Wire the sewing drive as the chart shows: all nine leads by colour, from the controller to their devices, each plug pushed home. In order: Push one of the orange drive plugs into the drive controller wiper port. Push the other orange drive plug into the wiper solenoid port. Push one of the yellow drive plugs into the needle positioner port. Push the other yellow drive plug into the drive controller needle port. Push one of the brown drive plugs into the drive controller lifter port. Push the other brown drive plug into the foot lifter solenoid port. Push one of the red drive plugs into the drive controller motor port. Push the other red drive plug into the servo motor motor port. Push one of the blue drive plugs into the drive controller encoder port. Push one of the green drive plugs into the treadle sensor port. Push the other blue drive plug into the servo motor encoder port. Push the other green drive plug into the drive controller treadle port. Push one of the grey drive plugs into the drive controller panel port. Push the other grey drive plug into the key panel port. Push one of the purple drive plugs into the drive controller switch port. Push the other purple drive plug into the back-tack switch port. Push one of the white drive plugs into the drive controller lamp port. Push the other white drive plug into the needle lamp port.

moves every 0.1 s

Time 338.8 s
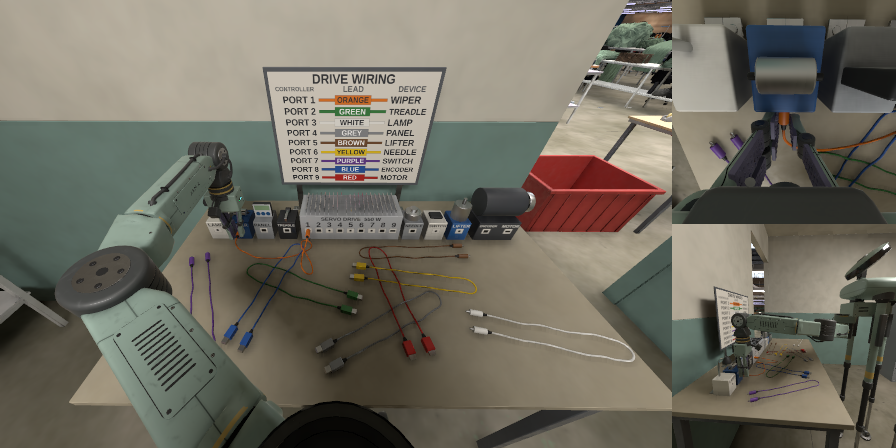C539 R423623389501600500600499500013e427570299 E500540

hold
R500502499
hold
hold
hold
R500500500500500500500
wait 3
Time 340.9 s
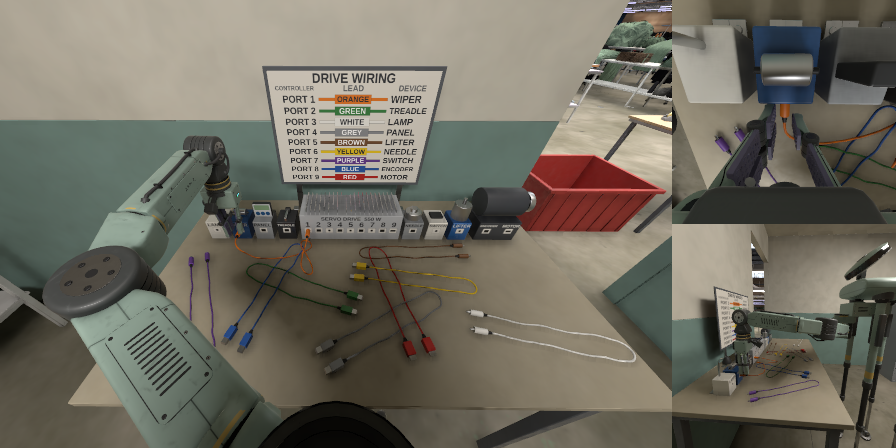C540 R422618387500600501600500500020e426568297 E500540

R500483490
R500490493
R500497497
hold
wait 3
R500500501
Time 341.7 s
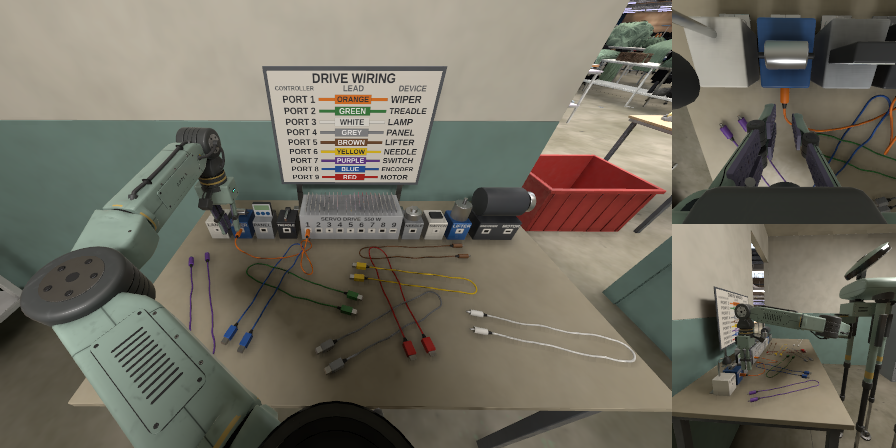C540 R422613384500600501600500500020e424566294 E500540

hold
hold
R501500499500500500536
R505500493499499500500
R510499485499498500500e493495487
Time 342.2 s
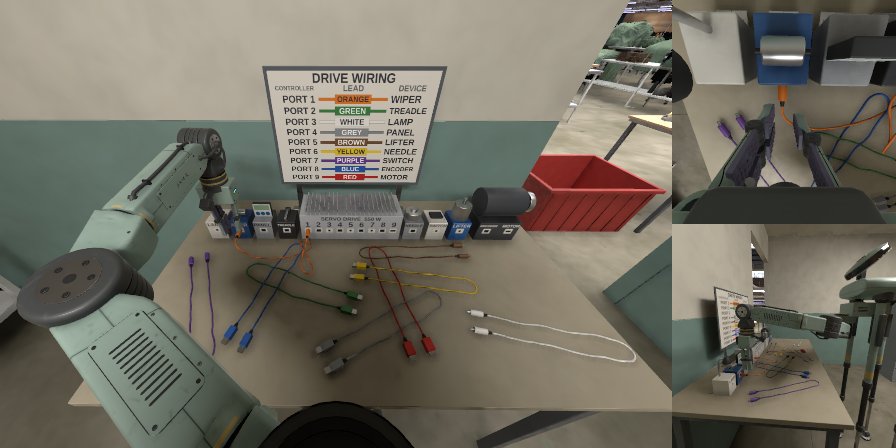C540 R424613382500600500600500501027e424566293 E500540

R517498474499496500500e488494476
R523497465499494500500e485496469
R532497462499491500500e487495471
R540496464498486500500e491494476
R547497475498480499500e497493489
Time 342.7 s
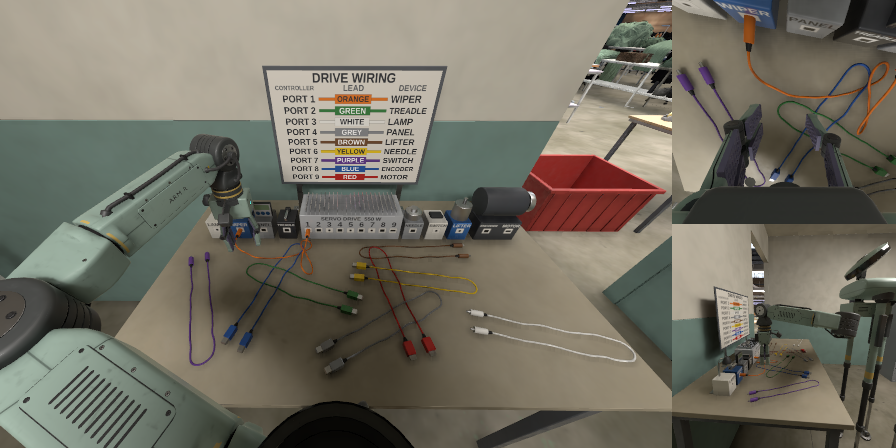C540 R440611364499600499598501519056e418563280 E500540

R551499489499476499500e503493504
R555500498499473500500e508492515
R556500501499472500500e511491520
R556499501500472500500e513489521
R555500502500471500500e515488522
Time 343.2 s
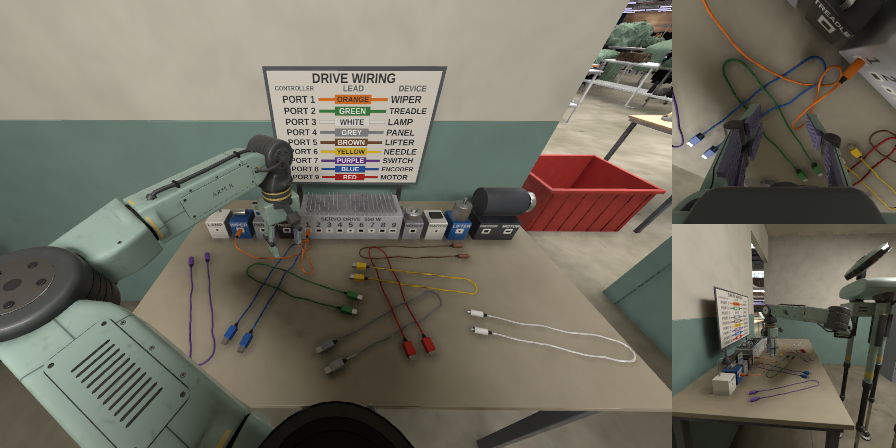C540 R469611363499600498577502563057e422558286 E500540

R553500502500472500500e517488524
R555500502500471500500e520488526
R554499502500472500500e522488526
R554500502500472500500e525487526
R554502501500472500500e524497528
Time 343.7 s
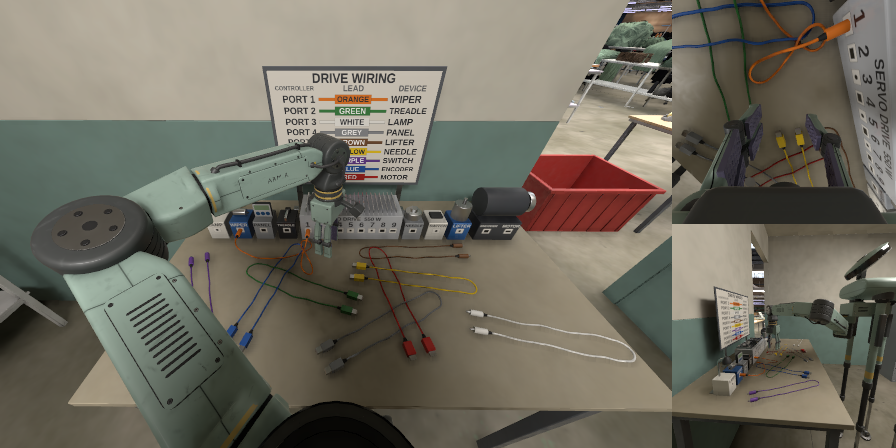C540 R498611364499600498535502594056e433551300 E500540

R554504501500474500500e523508530
R547509499500481499500e521509526
R539514497500488499500e519505520
R527515496501494500500
R517513497
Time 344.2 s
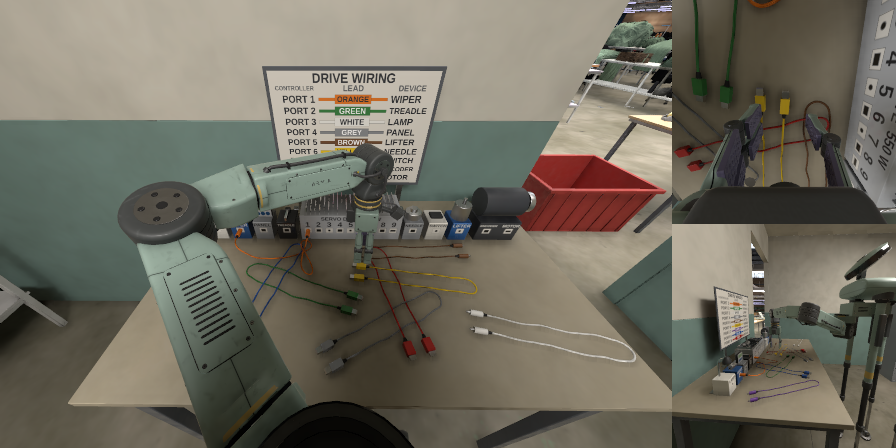C540 R519617363500600498510502599057e444553313 E500540

R509508498500499499500
R505504499
hold
hold
hold
hold
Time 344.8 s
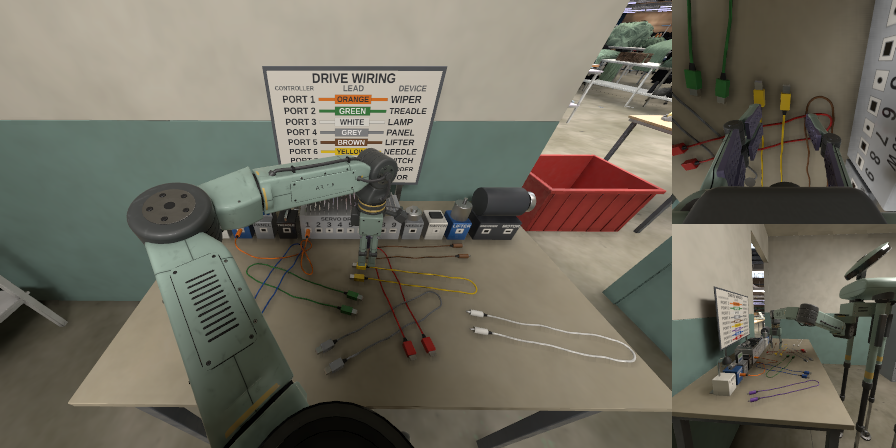C540 R521619363501600498510502600057e445555314 E500540

R501505500500502501470
R501511500501504502500
R501518499501505503500
R501521499501505502500
R501520500
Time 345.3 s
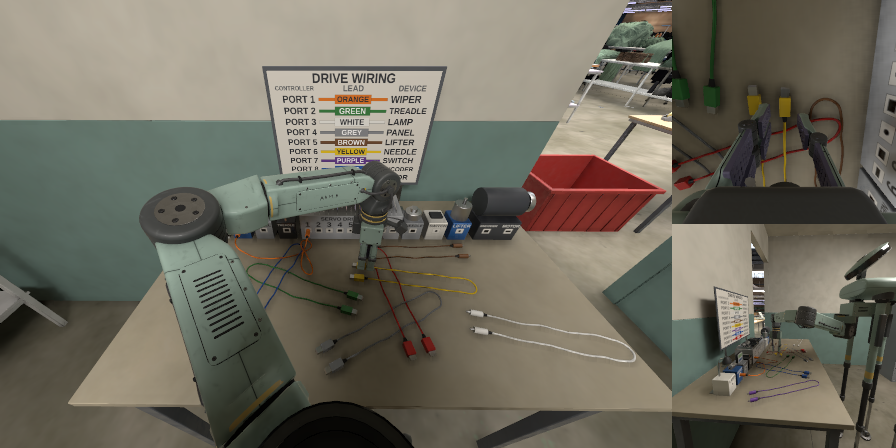C540 R521627363497600499517501599030e446557316 E500540

R500515500e501504502
R500509500
R500505500
hold
R500501500500500501500
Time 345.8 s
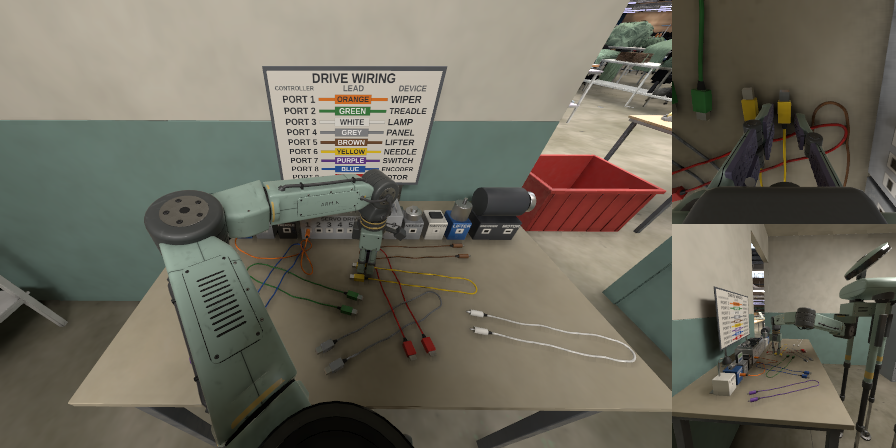C540 R521631363497600499517501599026e446559316 E500540

hold
R500500500500500500500
hold
hold
R500500500500500500474
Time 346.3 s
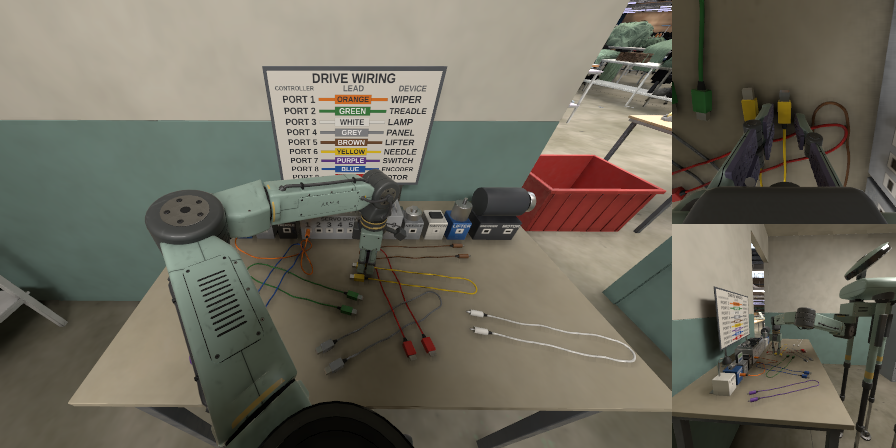C540 R521631363497600499517501599026e447559317 E500540

hold
hold
hold
hold
hold
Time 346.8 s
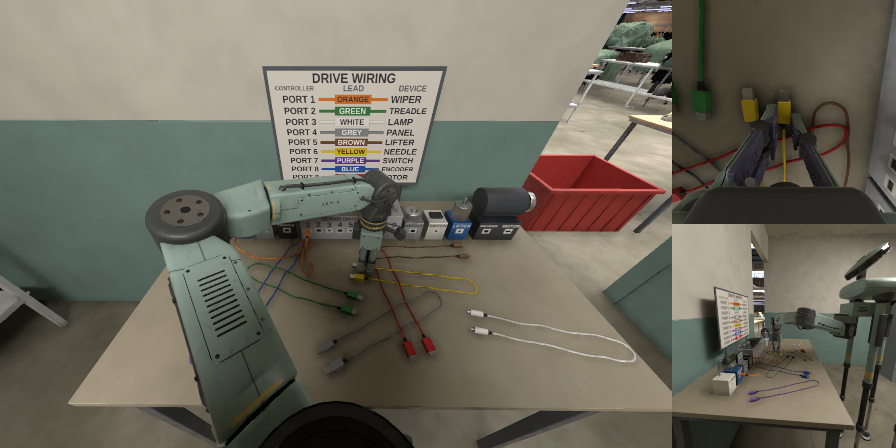C540 R521631363497600499517501599015e447559317 E500540

hold
hold
hold
hold
R501492500500500499500
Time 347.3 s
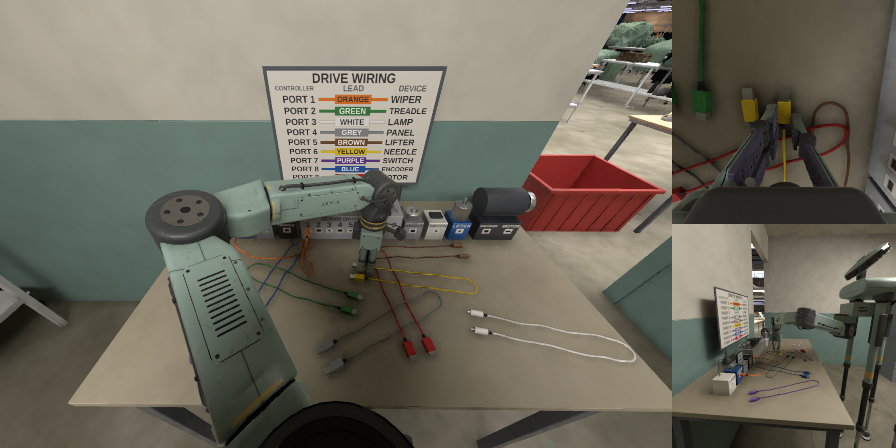C540 R521630363497600499517501599015e447559316 E500540

R502482500500501498500
R504470500500502498500
R510463500500506498500e506485499
R520464503500516499500e515486506
R530473505500526500500e524492514
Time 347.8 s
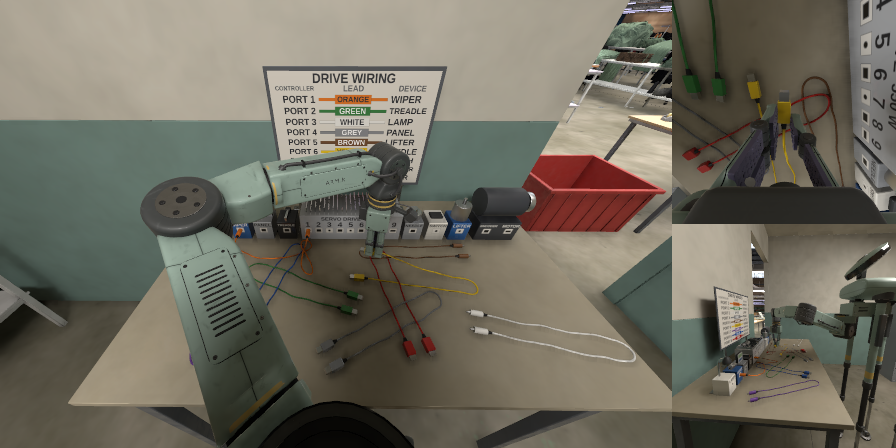C540 R526615363500600500528500596015e449554316 E500540

R535485507500533501500
R534495507501535501500
R535500507501537500500
R535502507501538500500e528507516
R535503508501538500500e529507515
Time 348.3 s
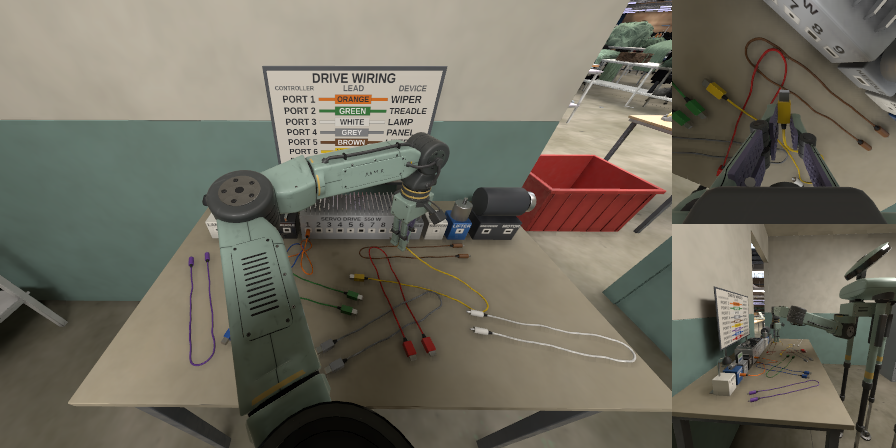C540 R546612367499600501585501553015e465556326 E500540

R534503509501537500500e530508514
R534506511501538500500e530511513
R532510514501535500500e530512512
R521516518501523499500e521513509
R509521521501510499500e513513506
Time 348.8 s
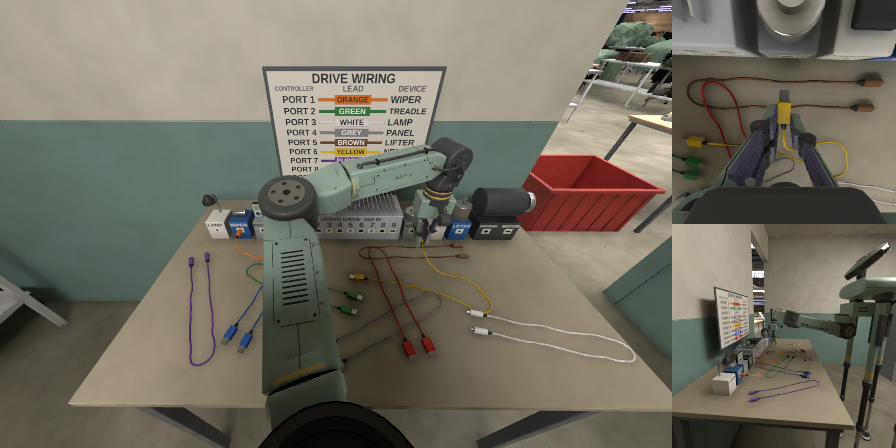C540 R561618375500600502600500500015e480562333 E500540

R502520519501503499500
R500513513
R500506508
R500502504
hold
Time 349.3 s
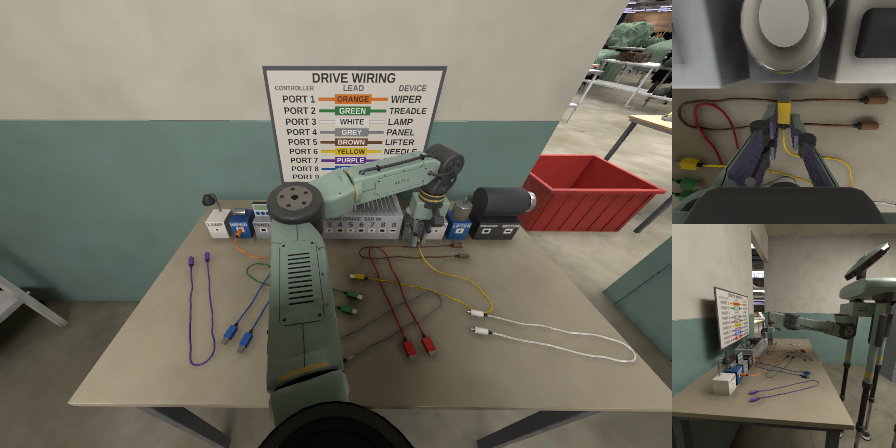C540 R562622380500600503600500499015e482566334 E500540

R500500500
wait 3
R500500501
R499500503
R499500504500499501500
R500500505
R501500506
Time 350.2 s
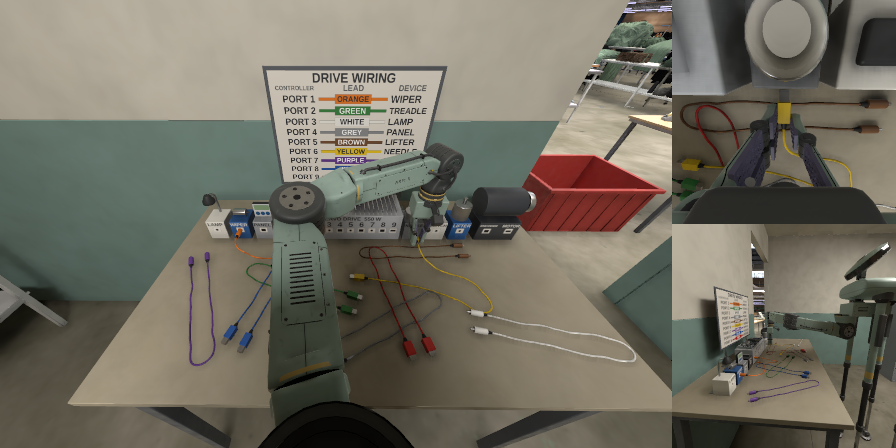C540 R561622381500600502600500500015e484566334 E500540

R500500506
R500500506
R500500506
R500500506
R500501507
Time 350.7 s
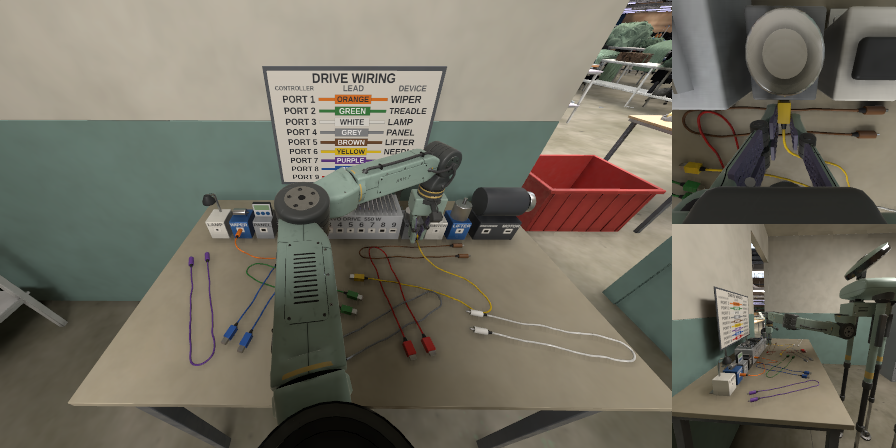C540 R561622384499600502600501500015e485566335 E500540

R500501508
R500501508
R500501510
R500501512
R500501513
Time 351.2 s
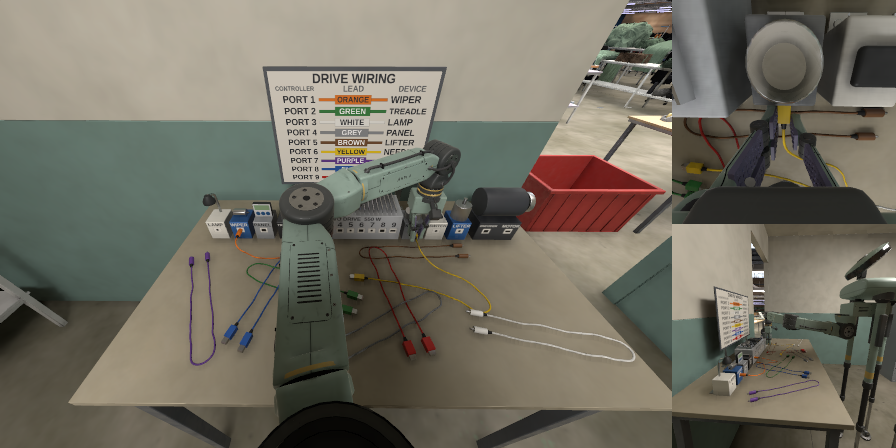C539 R562622386499600500600501500015e488567336 E500540

R500501515503500499500
R500501515
R500500515
R500501500500500500500
hold
